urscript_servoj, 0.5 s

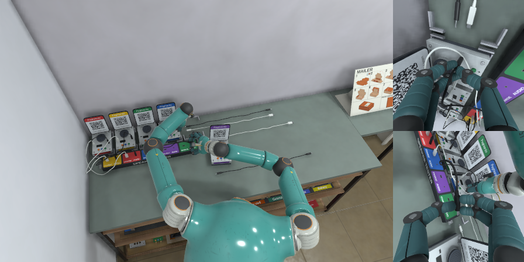R joints 93 14 -61 93 -142 57 -98, 491 270 187, 45 71 -54, 76 1 65, 5, tips 0 -13 130, 12 9 131, -12 9 131. L joints 92 58 -71 63 -112 85 -121, 654 391 81, 16 34 -93, -83 -46 -32, 0, tips 0 2 144, 12 -10 147, -12 -1 145. Torso joints 437. Base. Camera -308 91 1388, 58 11 -80, 17 -99 -1
servoj([1.6240, 0.2522, -1.0732, 1.6185, -2.4775, 0.9910, -1.7104]) # right
rq_move(245) # right
set_thumb([0.000, -0.013, 0.130]) # right
set_index([0.012, 0.009, 0.131]) # right
set_middle([-0.012, 0.009, 0.131]) # right
servoj([1.6020, 1.0074, -1.2463, 1.1009, -1.9563, 1.4776, -2.1177]) # left
rq_move(255) # left
set_thumb([0.000, 0.002, 0.144]) # left
set_index([0.012, -0.010, 0.147]) # left
set_middle([-0.012, -0.001, 0.145]) # left
set_torso([0.437])
set_base([0.000, 0.000, 0.0000])

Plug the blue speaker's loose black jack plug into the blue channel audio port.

servoj([1.6292, 0.2512, -1.0714, 1.6138, -2.4738, 0.9909, -1.7135]) # right
rq_move(255) # right
set_thumb([0.000, -0.007, 0.126]) # right
set_index([0.012, 0.005, 0.129]) # right
set_middle([-0.012, 0.004, 0.128]) # right
servoj([1.5886, 0.9983, -1.2526, 1.0880, -1.9585, 1.4636, -2.1177]) # left
set_thumb([0.000, -0.015, 0.134]) # left
set_index([0.012, 0.008, 0.139]) # left
set_middle([-0.012, 0.011, 0.139]) # left
set_torso([0.436])
set_base([0.000, 0.000, 0.0001])
